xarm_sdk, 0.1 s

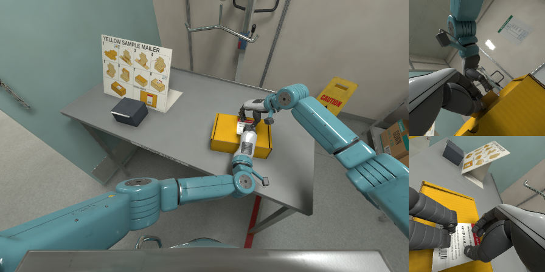R 576 -183 954, 2 1 -100, 78 62 2, 31, tips 15 23 124, 21 68 125, 4 70 125. L 504 -168 958, 80 -16 -58, -56 14 -82, 0, tips 15 -40 125, 21 -56 125, 4 -55 125. Base. Head 0 52. Camera 113 0 1453, 62 0 -79, 0 -100 0
right.set_servo_cartesian([575.9, -182.8, 954.5, 179.0, 0.2, 128.6])
right.set_gripper_position(273)
right.move_thumb(15.0, 23.3, 124.2)
right.move_index(20.9, 68.5, 124.7)
right.move_middle(4.3, 69.8, 125.0)
left.set_servo_cartesian([503.6, -167.9, 958.4, -125.3, 1.3, -102.4])
left.set_gripper_position(1)
left.move_thumb(15.4, -40.3, 124.9)
left.move_index(20.7, -55.5, 124.7)
left.move_middle(4.0, -55.2, 125.2)
base.move(0.0, 0.0, 0.0)
head.move(-0.1, 52.1)

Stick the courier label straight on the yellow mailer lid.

right.set_servo_cartesian([575.2, -183.5, 946.0, 178.9, 0.1, 128.6])
right.set_gripper_position(155)
right.move_thumb(16.0, 33.6, 122.1)
right.move_index(20.9, 64.3, 123.8)
right.move_middle(4.3, 67.4, 124.0)
left.set_servo_cartesian([502.7, -167.9, 961.4, -125.3, 1.3, -102.4])
left.set_gripper_position(39)
left.move_thumb(15.2, -39.6, 123.9)
left.move_index(20.7, -59.5, 124.8)
left.move_middle(4.0, -59.2, 125.2)
base.move(0.0, 0.1, 0.0)
